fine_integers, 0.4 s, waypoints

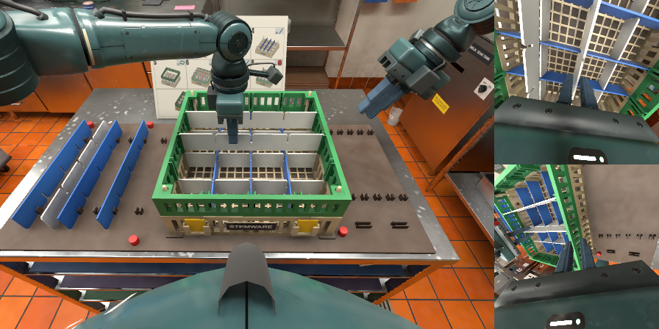R 519 -245 214, 1 50 -86, -1 -86 -50, 15. L 522 30 143, 0 0 -100, -100 1 0, 15. Base. Head 0 48. Camera 108 0 504, 67 0 -74, 0 -100 0
51882,-24522,21388,-26147,113,-49,1479,52229,3034,14306,22129,-22279,-57,1479,0,0,0,-10,8388

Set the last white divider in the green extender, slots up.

51872,-24526,21379,-26146,113,-49,1479,52146,3744,17163,22082,-22222,54,1479,-48,32,-2,1,8375
